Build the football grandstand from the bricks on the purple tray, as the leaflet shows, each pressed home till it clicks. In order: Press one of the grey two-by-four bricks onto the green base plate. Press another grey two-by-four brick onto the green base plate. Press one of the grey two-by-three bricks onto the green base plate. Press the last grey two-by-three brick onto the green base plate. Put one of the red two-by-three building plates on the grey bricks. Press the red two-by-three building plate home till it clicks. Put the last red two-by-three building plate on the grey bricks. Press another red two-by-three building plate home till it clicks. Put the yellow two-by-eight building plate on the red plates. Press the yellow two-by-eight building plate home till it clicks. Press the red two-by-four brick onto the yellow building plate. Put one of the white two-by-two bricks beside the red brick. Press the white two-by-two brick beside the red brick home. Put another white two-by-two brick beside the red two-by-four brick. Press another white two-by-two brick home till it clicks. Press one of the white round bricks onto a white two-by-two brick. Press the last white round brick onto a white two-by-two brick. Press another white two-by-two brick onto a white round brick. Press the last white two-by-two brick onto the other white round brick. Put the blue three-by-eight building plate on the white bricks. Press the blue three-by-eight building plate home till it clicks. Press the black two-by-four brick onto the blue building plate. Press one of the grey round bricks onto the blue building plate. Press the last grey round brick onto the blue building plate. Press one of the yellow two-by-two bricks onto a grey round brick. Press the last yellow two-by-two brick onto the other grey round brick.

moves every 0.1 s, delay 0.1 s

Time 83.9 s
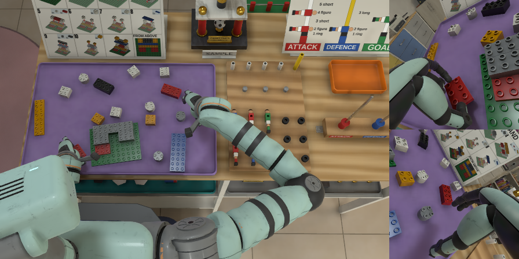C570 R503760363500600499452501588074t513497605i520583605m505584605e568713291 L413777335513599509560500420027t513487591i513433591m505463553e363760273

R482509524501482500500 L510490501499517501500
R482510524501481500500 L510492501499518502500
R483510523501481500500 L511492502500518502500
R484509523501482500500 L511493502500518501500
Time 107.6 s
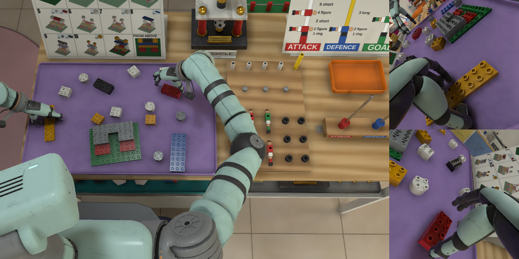C570 R485772390500600500407500536076t513495604i520584605m505584605e539721318 L384784363503599483401500485028t513488591i513433591m505464562e331717307

L501498499t500497500i500503500
Lt501495500i500505500
Li500505500
Li501505500
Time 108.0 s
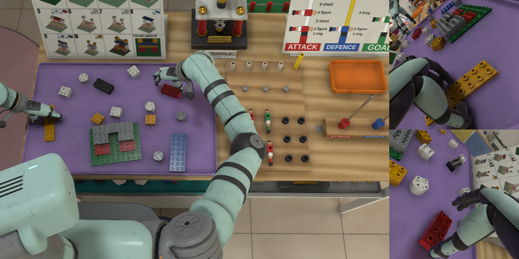C570 R485772390500600500407500536076t513495604i520584605m505584605e539721318 L384784362503599484401500485023t513485591i513436591m505464562e331716307

Lt500498500i500505500
Li501505500
Lt499504500i500505500
Li501505500
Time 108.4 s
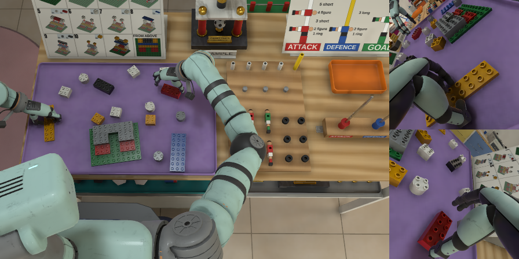C570 R485772390500600500407500536076t513495604i520584605m505584605e538721318 L384784362503599484401500485018t514483591i514441591m505464562e331716307

Lt500498499i500501499
Lt501493499i501502499m500500498
Li500501499m500500497
Li500503499
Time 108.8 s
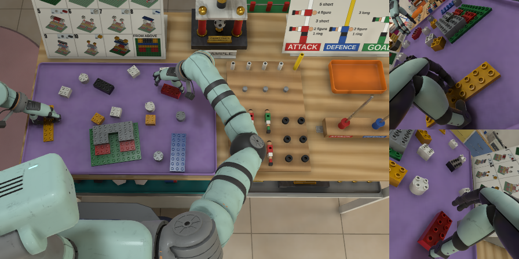C570 R485772390500600500407500536076t513495604i520584605m505584605e538721318 L384784362503599484401500485017t514483591i515443591m505464561e331716307

Li500505499m500500497
Li501505498m500500497
hold
L501499499i501505498m500500497
